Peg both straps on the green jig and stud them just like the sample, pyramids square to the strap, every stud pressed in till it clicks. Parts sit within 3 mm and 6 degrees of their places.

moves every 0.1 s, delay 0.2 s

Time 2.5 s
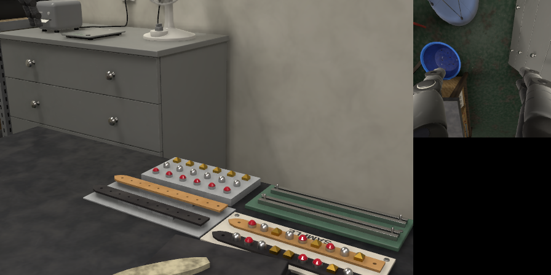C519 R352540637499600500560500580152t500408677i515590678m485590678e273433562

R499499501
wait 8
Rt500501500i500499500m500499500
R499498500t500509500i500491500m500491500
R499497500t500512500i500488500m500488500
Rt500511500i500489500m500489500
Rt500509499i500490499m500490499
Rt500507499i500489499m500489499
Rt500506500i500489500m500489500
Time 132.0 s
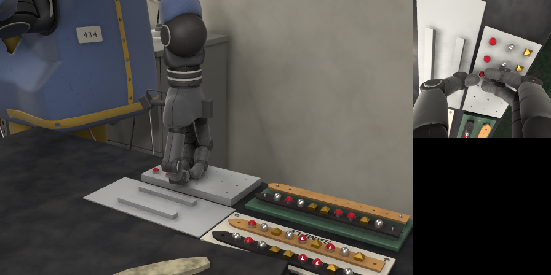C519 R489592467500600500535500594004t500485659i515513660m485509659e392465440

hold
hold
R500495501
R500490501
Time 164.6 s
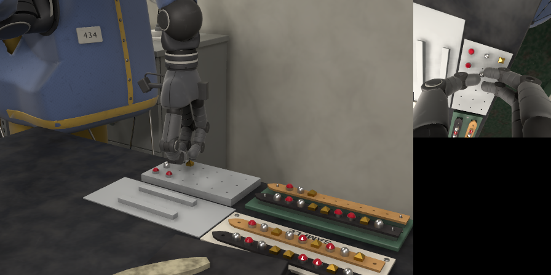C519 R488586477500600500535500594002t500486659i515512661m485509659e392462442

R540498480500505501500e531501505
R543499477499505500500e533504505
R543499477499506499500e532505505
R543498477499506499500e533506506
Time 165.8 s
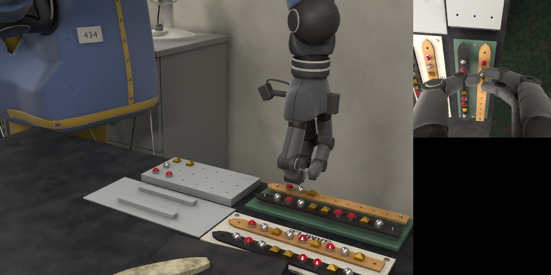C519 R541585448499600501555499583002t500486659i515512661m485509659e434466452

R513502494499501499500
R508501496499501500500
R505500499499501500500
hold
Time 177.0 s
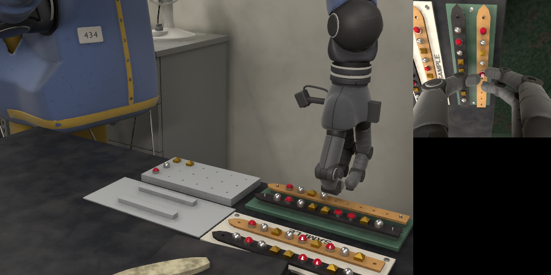C519 R554586441500600501558500581003t500486659i515514661m485509659e448471458

hold
hold
hold
hold
hold
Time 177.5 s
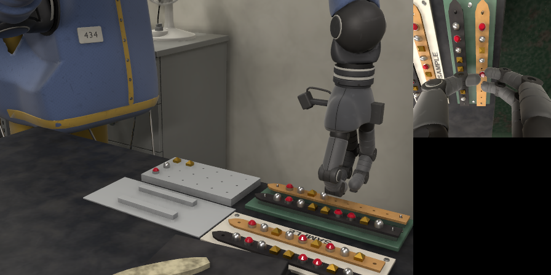C519 R555586440500600500559500581003t500486659i515514661m485509659e449471458

hold
R498501502
R496504502i500495497
R496504502
R498503502
R500503501
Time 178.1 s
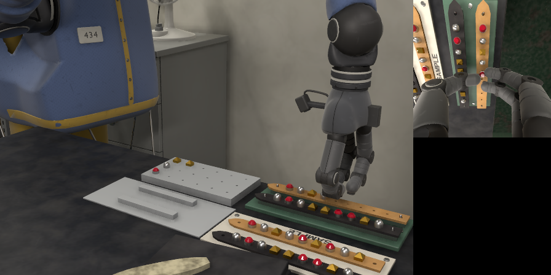C519 R554588440500600500559500581003t500486659i515514661m485509659e448472458

R500502501
R500501501
R500500501
hold
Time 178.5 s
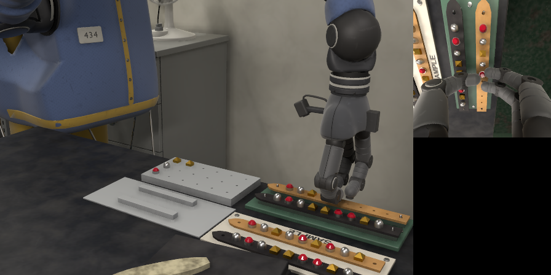C519 R553590441500600500559500581003t500485659i515513660m485509659e448473457

R499499501
hold
hold
Rt500502499i500496498
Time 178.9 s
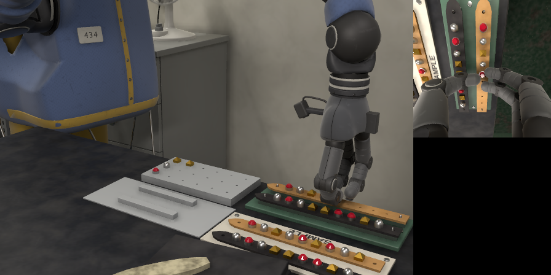C519 R553590440500600500559500581003t500485659i515514660m485509659e448473457

Rt500501500i500499500
Rt500499500i500501500m500501500
Rt500498500i500502500m500503500
Rt500496500i500504500m500504500
Rm500507501
hold
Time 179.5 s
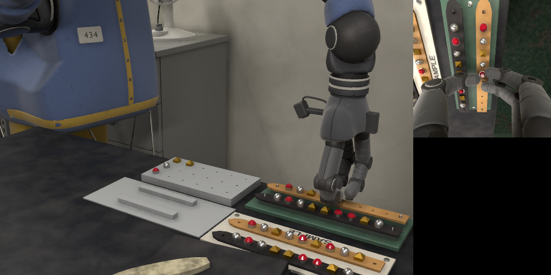C519 R553590440500600500559500581005t500485659i515514661m485510659e448473457

Rt500499499
R500498502i500500499
R500495502m500501500
R501492503
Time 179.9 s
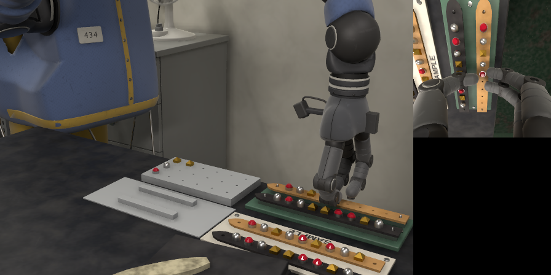C519 R553590440500600500559500581013t500482659i515517661m485516660e448473457

R503493510
R505496516
R504501513
R501506505
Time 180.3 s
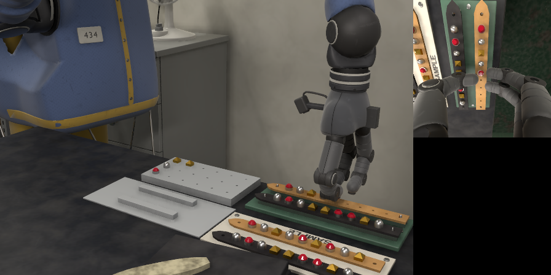C519 R554588442500600500559500581013t500481658i515517660m485517660e448472457

R498512499
R496516495
R496515497t500498504
R498512499t500495507
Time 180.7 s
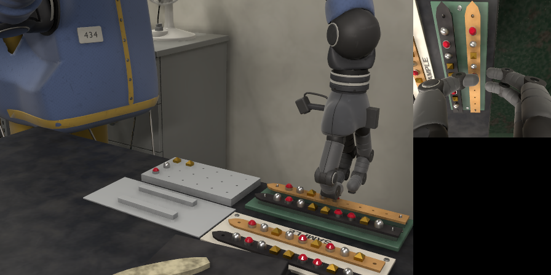C519 R555590445500600500559500581011t500483656i515517660m485517660e449473457

Rt500493509
Rt500491510
R500509502t500489511
R502500505t500488512e504499503
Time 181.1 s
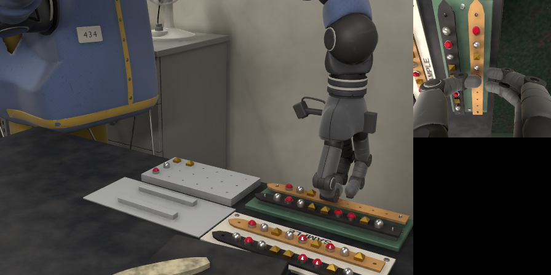C519 R554591444500600499559500581007t500488651i515517660m485517660e449474457

R504490508t500487513e504494505
R501487508t500488511
R494487506t500491507
R487491508500499500500t500496503
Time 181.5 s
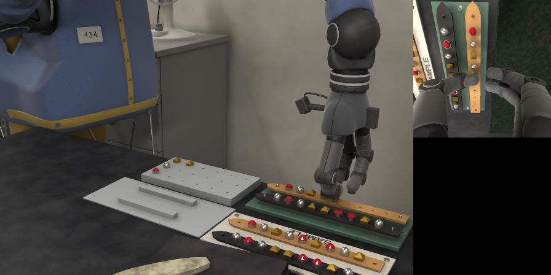C519 R555589445500600500559500581014t500481660i515517660m485517660e450472459

R481495513500497500500t500505496
R471498520500496500500t500508493
R461498526500495500500e467493485
R457498527501495500500t500504496e465492486
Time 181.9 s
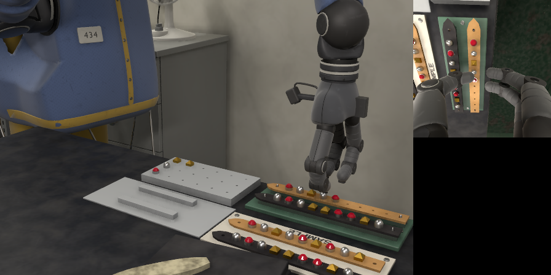C519 R550586449500600500557500582021t500474666i515517660m485517660e444469456

R457499528501495501500
R456499528501494501500
R457499528501494501500
R457499528500494501500e470496491
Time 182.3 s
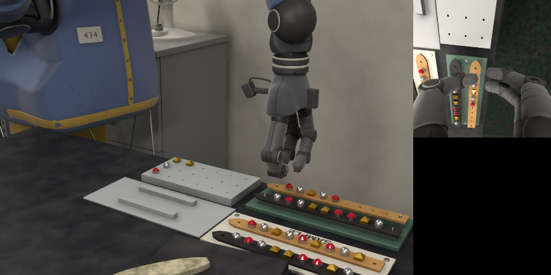C519 R531586461501600500551500586013t500481659i515517660m485517660e427465450

R456499528500494501500e471495493
R457499528501495501500e471497493
R458499527501495501500e472499493
R464501523501495501500e477501494
